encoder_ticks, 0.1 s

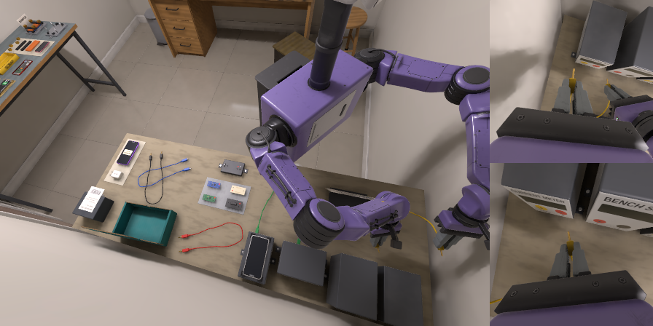R joints 108 19 52 103 55 76 96, 518 -96 939, 34 -21 -92, -51 -86 0, 12. L joints 102 20 73 77 84 65 -12, 623 0 1059, 28 -32 -91, -76 -65 0, 12. Torso joints 830. Base. Camera 356 -470 1851, -41 21 -89, 62 77 -10
3271,2259,2639,3214,2672,2918,3145,12,3211,2273,2878,2921,3005,2787,1914,12,830,0,0,2048

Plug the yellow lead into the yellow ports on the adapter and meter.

3324,2321,2628,3313,2665,2957,3196,0,3215,2247,2881,2942,2994,2783,1948,0,830,0,0,2048
